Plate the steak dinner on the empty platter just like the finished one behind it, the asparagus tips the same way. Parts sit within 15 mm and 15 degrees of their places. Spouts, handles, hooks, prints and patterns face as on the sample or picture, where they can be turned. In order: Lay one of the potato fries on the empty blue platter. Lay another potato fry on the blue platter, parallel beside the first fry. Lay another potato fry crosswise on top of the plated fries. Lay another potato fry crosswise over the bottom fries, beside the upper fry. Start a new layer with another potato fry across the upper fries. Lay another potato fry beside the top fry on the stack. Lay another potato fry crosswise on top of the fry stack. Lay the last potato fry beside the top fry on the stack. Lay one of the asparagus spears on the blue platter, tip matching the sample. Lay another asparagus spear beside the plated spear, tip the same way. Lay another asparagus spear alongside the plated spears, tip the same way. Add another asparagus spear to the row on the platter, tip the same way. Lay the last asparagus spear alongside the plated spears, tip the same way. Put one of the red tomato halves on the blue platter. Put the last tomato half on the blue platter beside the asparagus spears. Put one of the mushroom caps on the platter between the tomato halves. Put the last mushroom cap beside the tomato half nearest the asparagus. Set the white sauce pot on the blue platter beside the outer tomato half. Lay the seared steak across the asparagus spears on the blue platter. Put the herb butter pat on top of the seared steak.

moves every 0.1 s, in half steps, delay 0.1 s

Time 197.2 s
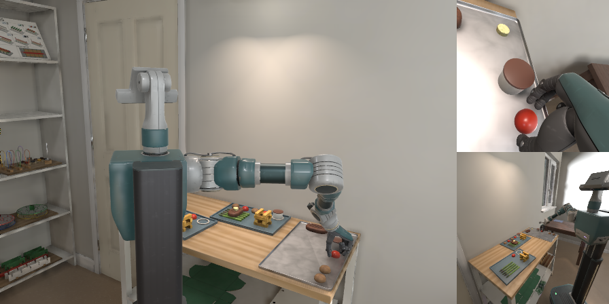C513 R612669556498600499594503535047t515516624i524578626m506577625r490540566l478539560e570568485

Rm500502501
hold
hold
hold
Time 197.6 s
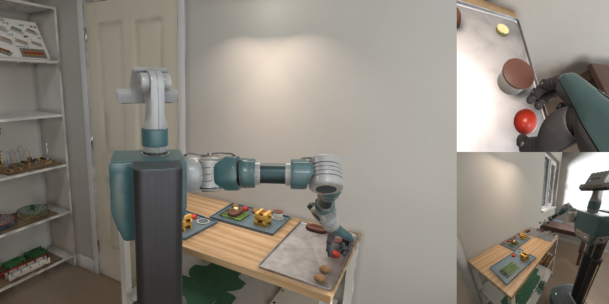C513 R613669556498600499594502535047t515516624i524578626m506577625r490540566l478539560e570568484

hold
Rt500503500i500496499m500497500
R500500500t500505501i500494500m500495500
Rt500505500
Rt500504500i500496500m500495500
Rt500504500i500494500m500495500
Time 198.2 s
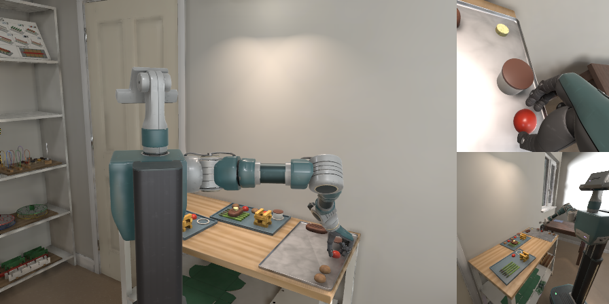C513 R613669556498600499594502535038t515520624i524573626m506573625r490540566l478539560e570568485

Rt500504500i500494500m500495500
Rt500504500i500495500m500495500
Rt500501500i500499500m500495500
Rt500499500m500495500
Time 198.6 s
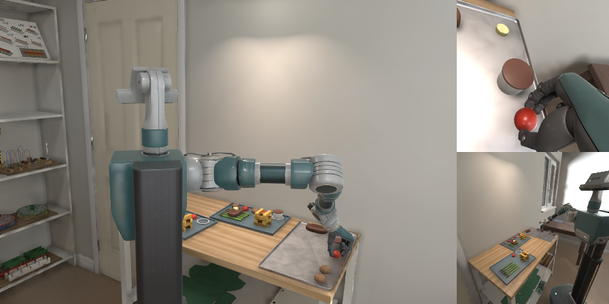C513 R613669556498600499594503535030t515523625i524568626m506567625r490540566l478539560e570568485

Rm500498500
Rt501506499i499497499r500500499l501500499
Rm500500499r500500497l501500498
Rl500500497
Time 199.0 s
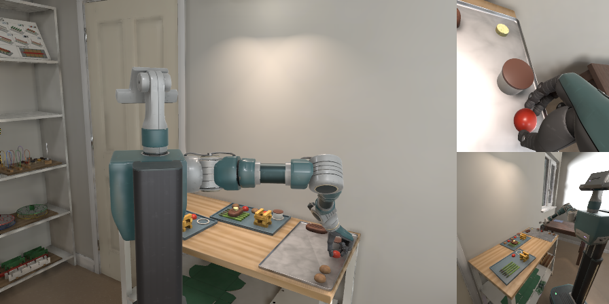C513 R613669556498600499594503535029t515523624i524567625m506565626r490540566l479539559e570568485

Rr500500497
Rt500504500i500497500l500501498
Rr499501498
hold
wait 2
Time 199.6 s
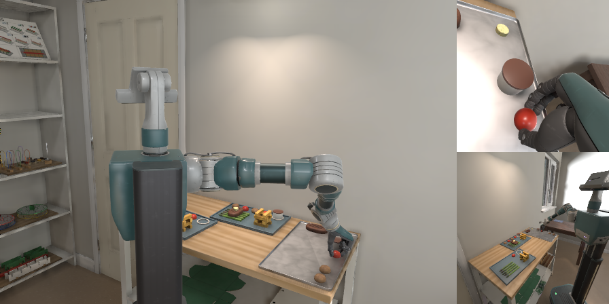C513 R613669556498600499594503535028t515524625i524567626m506566625r490541562l479540556e570568485

R496500501
hold
hold
R496500501
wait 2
R496498501
R496482501
R491464504500498500500
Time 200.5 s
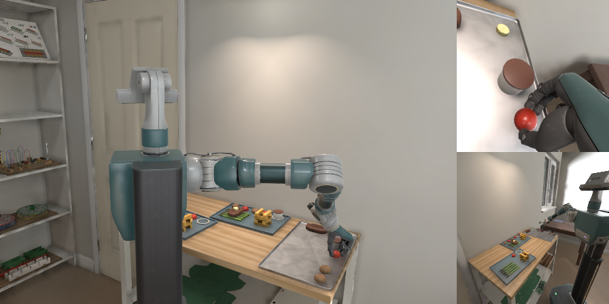C513 R612669556498600499594503535028t515524625i524567626m506566625r490541562l479540556e570568485

R467448516500492500500
R436446533500486500500
R405460551500480500500
R387480563500476500500
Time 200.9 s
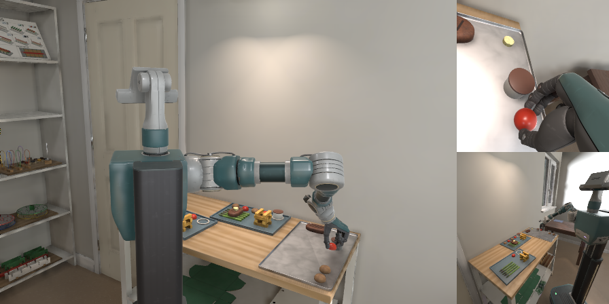C513 R607661559498600499592503539028t515524625i524567626m506566625r490541562l479540556e569564481

R378494569500472500500e508516535
R377498572500470500500e510518543
R377498570500468500500e509520555
R376498568500466500500e508516562
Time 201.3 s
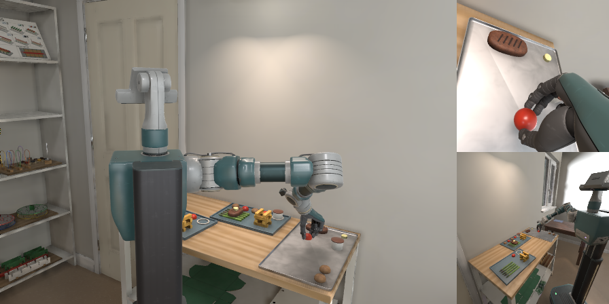C513 R587658570498600499585502553028t515524625i524567626m506566625r490541562l479540556e570566487

R376500566500466500500e507522564
R376498568500464500500
R378498567500462500500
R380498567500460500500
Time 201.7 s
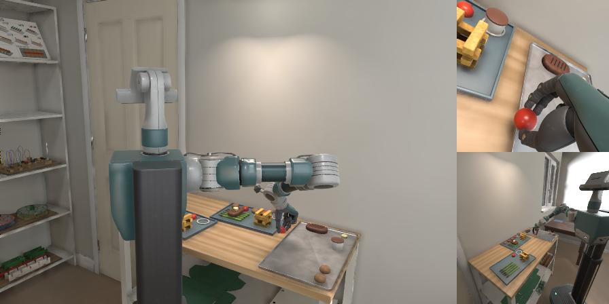C513 R559658586498600498568502573028t515524625i524567626m506566625r490541562l479540556e572570500

R380498565500460500500
R381498564500460500500
R383498564500460500500
R383498564502460500500
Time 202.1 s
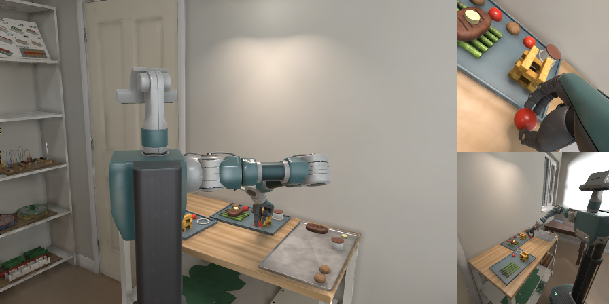C513 R536658600499600497545503589028t515524625i524567626m506566625r490541562l479540556e570574517

R383498562502460501500
R383498562502460501500
R383496564500460500500
R381496564502462500500e449512592
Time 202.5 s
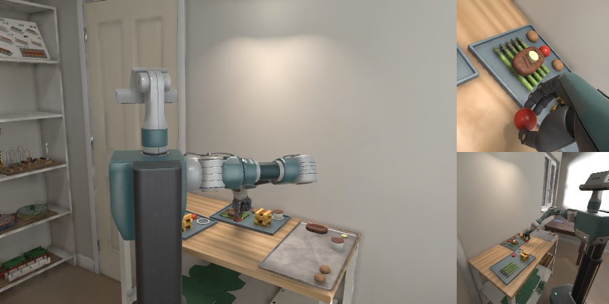C513 R512659613499600497519503598028t515524625i524567626m506566625r490541562l479540556e564579535

R380496565502462500500
R378496565502462500500
R378496565500462500500
R380496567502464501500
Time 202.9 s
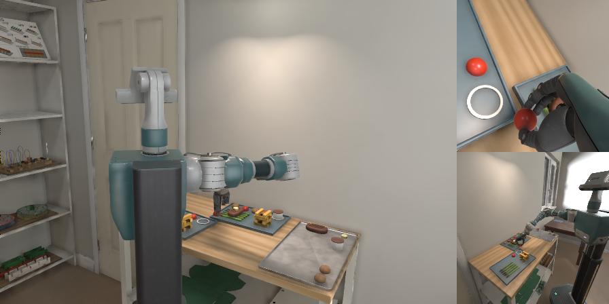C513 R488658626501600497492503600028t515524625i524567626m506566625r490541562l479540556e552581554

R380496567502466501500e413506578
R380496567502470501500e406504573
R378496567502472500500e395506569
R380500565502474500500e391512560
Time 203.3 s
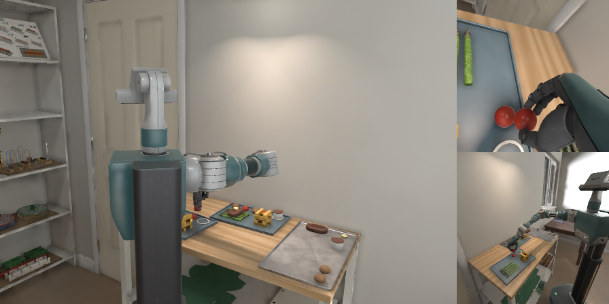C513 R467658638501600497471503596028t515524625i524567626m506566625r490541562l479540556e535583569

R387510561502476501500e388518550
R403522553502482501500
R436534535502488500500
R467540516502492500500
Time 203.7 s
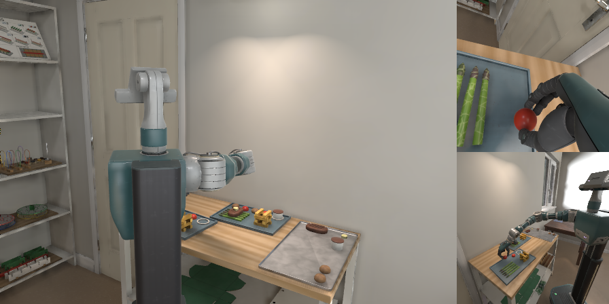C513 R442661653501600497453503588028t515524625i524567626m506566625r490541562l479540556e513586580

R493528504
hold
hold
hold
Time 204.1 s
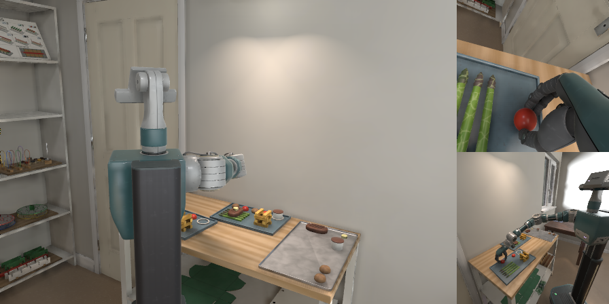C513 R438666655501600497450503586028t515524625i524567626m506566625r490541562l479540556e507590581

hold
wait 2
R499498494
hold
hold
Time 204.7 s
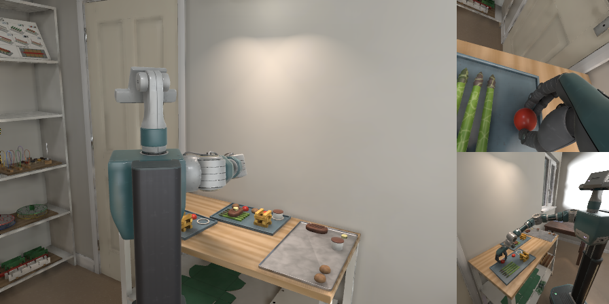C513 R438666655501600498450503587028t515524625i524567626m506566625r490541562l479540556e507590581

hold
R501500496
R503504493
R504506491
R503508493
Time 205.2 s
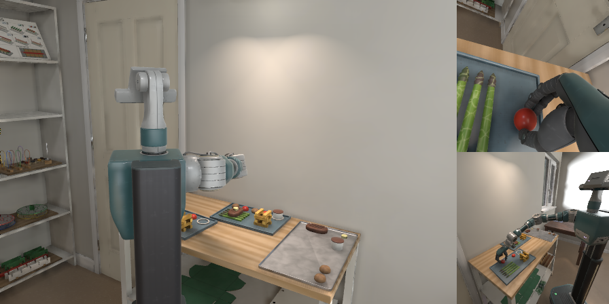C513 R438667654501600498450503587028t515524625i524567626m506566625r490541562l479540556e508590581

R501510496
R500512498
R498510499
R500510500
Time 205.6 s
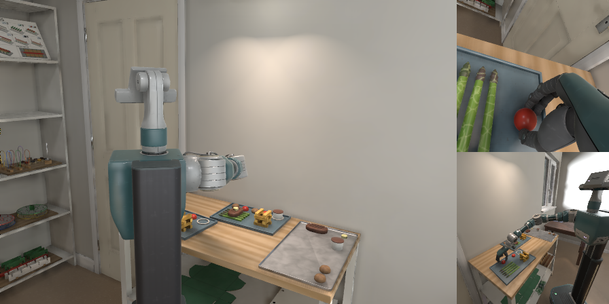C513 R439669654501600498450503587028t515524625i524567626m506566625r490541562l479540556e508591581

R500508500
R500508500
R499498496
R499498496
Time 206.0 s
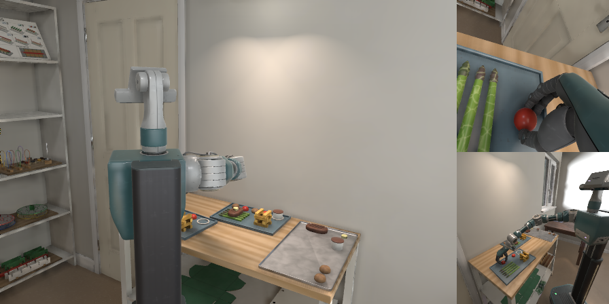C513 R438670655501600498450503587028t515524625i524567626m506565625r490541562l479540556e507592581

hold
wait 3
R500498498t500502499i500498499
R500496498t500501500i500499500
R500492498t500499500i500501500m500501500
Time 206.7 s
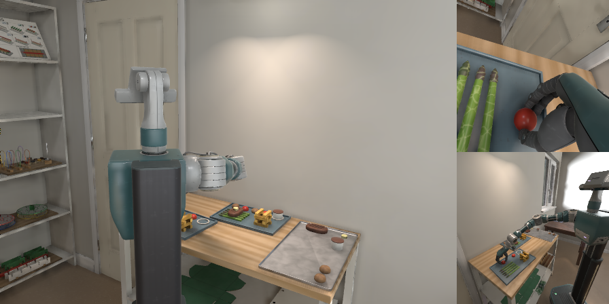C513 R438670654501600497450503587028t515524625i524567626m506566625r490541562l479540556e507592580

R499486496t500498500i500502500m500502500
R499476496t500498500i500503500m500503500
R501464496t500497500i500505500m500504500r500500501
R509450488500502500500t500493500i500509500m500509501r500500502l500500502
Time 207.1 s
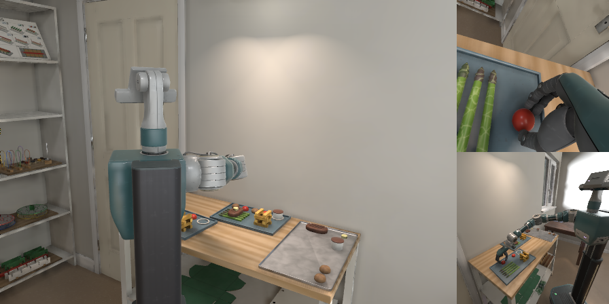C513 R439668655501600498450503587031t515522625i524569626m506567625r490541562l479540556e508591581

R523442476500506500500t500493500i500509500m500510501l500499503
R555450452500510500500m500508500r500500502
R582466428498512500500r500500502e600470462
R603484413498516500500
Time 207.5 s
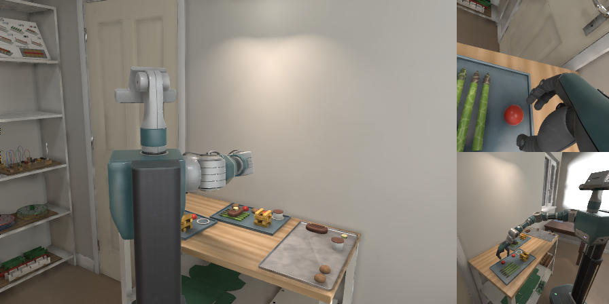C513 R444658651501600498453502588048t514515625i524578626m506577626r490541564l478539558e517585578

R608494409498520500500l501500501
R610502407498522499500r500499501
R608502407498522499500
R608504407498524499500
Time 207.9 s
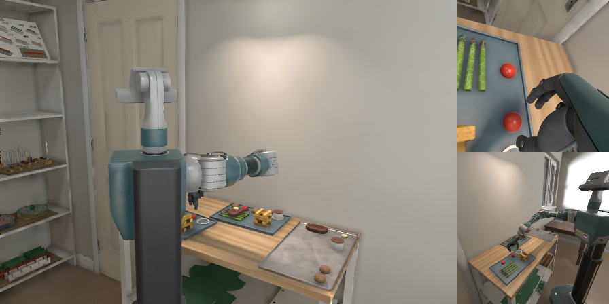C513 R465655634501600498465502594050t514514625i524579626m506579625r490541565l479539560e540582566

R610504407498526500500
R608502409498526500500
R608502409498526500500
R608502409498528499500
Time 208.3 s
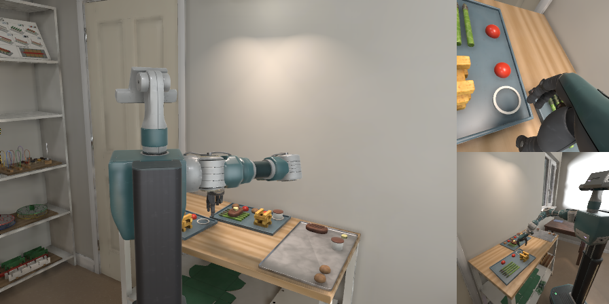C513 R487655616500600498482502598050t514514625i524579626m506579625r490540566l479539560e557581547

R608500407500530498500
R606500408500530498500
R606500408500528500500
R606502410498528500500e526466371
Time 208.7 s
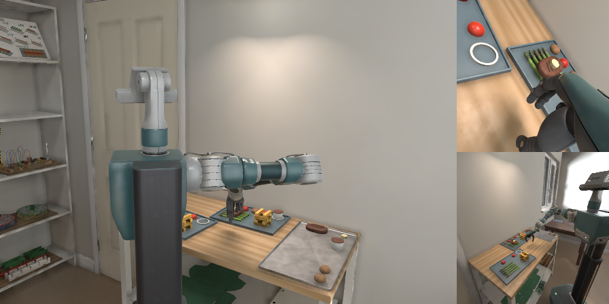C513 R509655598500600498502502600050t514514625i524579626m506579625r490540566l479539560e568575523

R606502410498530500500e514468367
R606500410500530500500e502466368
R606500410500530500500e491464373
R606500410500528500500e482462377
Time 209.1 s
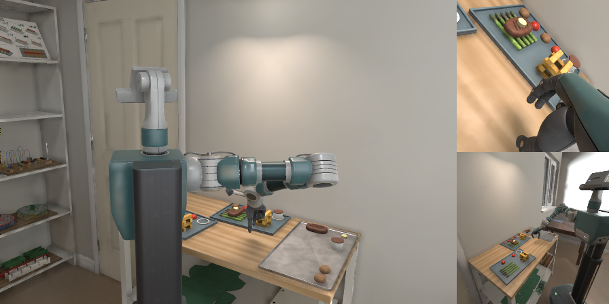C513 R531655580499600498522502598050t514514625i524579626m506579625r490540566l479539560e572568497

R606500410500528500500e472462389
R608500409498526499500e468458397
R607500412498526499500e465460410
R607502412500524500500e462462427
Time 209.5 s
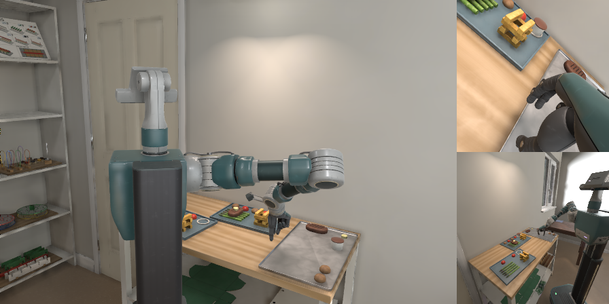C513 R553655562499600498540502591050t514514625i524579626m506579625r490540566l479539560e567561474

R607502412500524500500
R606500410500522500500
R605500412500520500500
R600508417500516498500
